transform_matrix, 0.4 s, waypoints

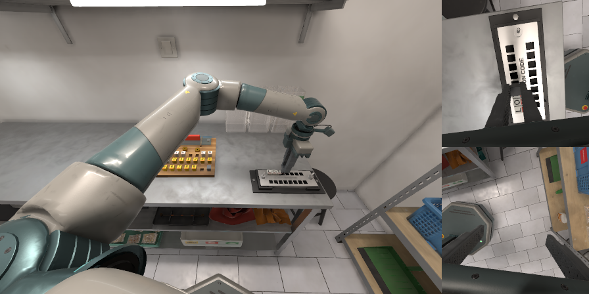R 338 -500 237, 0 0 -100, 0 -100 0, 128. L 625 -51 74, 0 0 -100, -92 -40 0, 20. Base. Head 24 41. Camera 132 31 551, 69 31 -66, 41 -91 0
right matrix: 1.000 0.000 -0.003 0.338 0.000 -1.000 0.002 -0.500 -0.003 -0.002 -1.000 0.237; gripper: 0.128
left matrix: 0.395 -0.919 -0.005 0.625 -0.919 -0.395 0.003 -0.051 -0.004 0.003 -1.000 0.074; gripper: 0.020
base: 0.000 0.000 0.000
head: 0.420 0.713

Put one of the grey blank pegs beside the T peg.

right matrix: 1.000 0.000 -0.001 0.338 0.000 -1.000 0.001 -0.499 -0.001 -0.001 -1.000 0.237
left matrix: 0.391 -0.920 -0.001 0.626 -0.920 -0.391 0.000 -0.050 0.000 0.001 -1.000 0.070; gripper: 0.000
head: 0.417 0.713
